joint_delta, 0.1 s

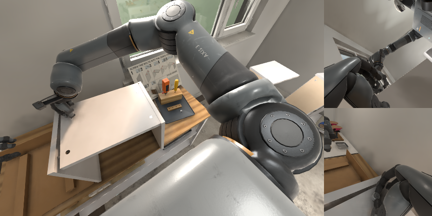R joints 101 33 -97 81 -89 36 -130, 553 158 1109, -11 21 -97, 88 48 0, 2, tips 17 32 108, 25 56 109, 6 45 63, -14 43 57. L joints 42 79 -79 67 15 98 53, 492 335 1116, 3 -86 -50, -1 50 -86, 49, tips 17 -14 123, 27 -80 125, 6 -80 124, -13 -40 67. Torso joints 767. Base. Head -33 54. Camera 112 -39 1518, 50 -32 -80, -54 -84 0

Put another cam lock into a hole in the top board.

R496497498496498497500498t502507497i500494497m500500501r500499500 L500500500500500500500501t500500500i500500500m500500500r500500500 B500500500
